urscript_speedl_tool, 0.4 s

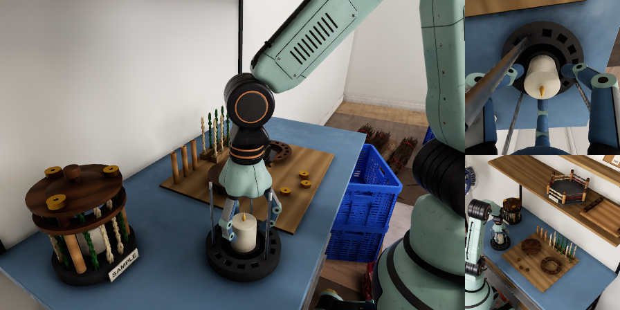R 22 380 429, -1 100 0, 41 0 -91, 62, tips 0 -39 146, 33 19 146, -34 20 146. Base. Camera 1258, 0 47 88, 100 0 0

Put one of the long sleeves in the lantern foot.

speedl(in_tool([-0.003, -0.006, -0.143, 0.00, 0.00, 0.00]), a=5)
rq_move(188)
set_thumb([0.000, 0.034, 0.000])
set_index([-0.025, -0.016, 0.002])
set_middle([0.027, -0.016, 0.000])
set_base([0.000, 0.000, 0.000])
